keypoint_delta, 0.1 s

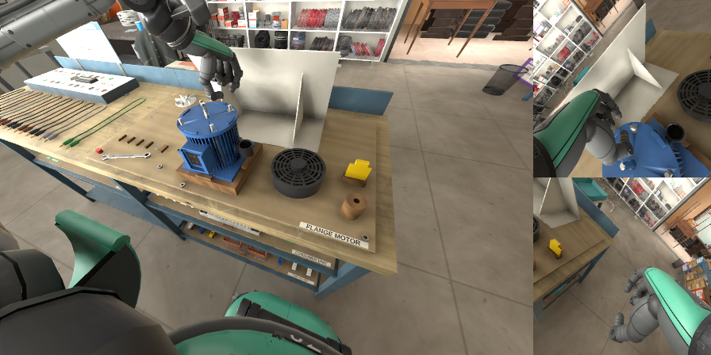R 421 136 100, 0 100 1, 19 -1 98, 24, tips 16 20 106, 17 74 107, 7 43 74, -10 40 66, -21 39 60. L -106 200 418, -1 100 -1, -59 -1 -80, 12, tips 17 -28 106, 17 -66 108, 6 -44 74, -10 -40 66, -22 -39 59. Base. Head 21 43. Camera 412, -4 77 63, 100 5 0

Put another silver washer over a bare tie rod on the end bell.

R500500500501500504499500495t500500500i499500500m500500500r500500499l500500499 L498498497497501497503501504t500499500i500500500m500500500r500500500l500500500 B500500500
